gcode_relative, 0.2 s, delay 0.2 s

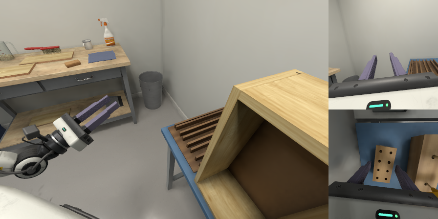R 258 -788 32, 0 1 -100, -56 83 0, 84. L 420 323 213, 92 -35 18, -36 -93 0, 44. Base. Camera 149 27 504, 70 24 -68, 33 -94 0

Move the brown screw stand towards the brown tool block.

T1 G91 G1 X-3.7 Y3.6 Z51.9
